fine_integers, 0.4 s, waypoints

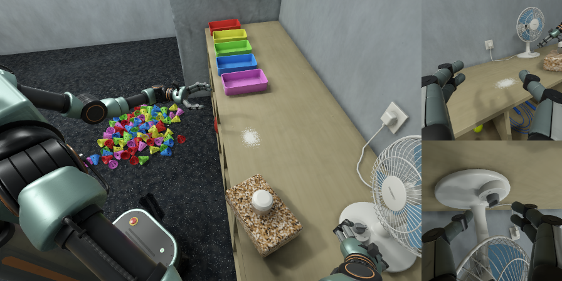R 498 -726 95, 77 -3 -64, 16 98 15, 61, tips 0 -39 146, 12 39 147, -12 39 147. L 667 -16 153, 35 -93 10, -90 -37 -22, 89, tips 0 54 146, 12 -52 147, -12 -52 147. Camera 111 -573 759, 47 46 -75, 64 -76 -7
49779,-72576,9539,2649,22485,818,6134,0,-3933,14559,1151,3920,14654,-1151,3900,14671,66660,-1600,15268,13128,-11360,16897,8916,0,5386,14562,1152,-5244,14693,-1151,-5234,14702

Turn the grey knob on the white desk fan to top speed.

53746,-72238,7045,4530,22194,-48,5336,0,-3533,14559,1152,3520,14654,-1151,3500,14671,66670,-1598,15254,13120,-11350,16898,8932,0,5390,14557,1152,-5315,14680,-1152,-5273,14698
